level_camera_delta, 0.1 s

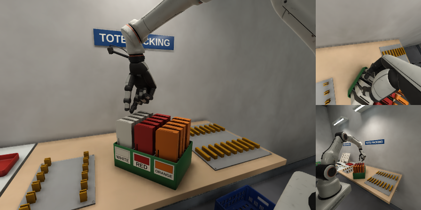R -112 175 644, -22 88 -41, 41 47 78, 11, tips 21 43 177, 31 90 179, 1 61 105, -16 57 94, -30 56 85. Base. Camera 395, 0 24 97, 100 -2 0

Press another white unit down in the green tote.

R500490501500500500500t500500500i499499500m500501501r500500500l501500500 B500500500
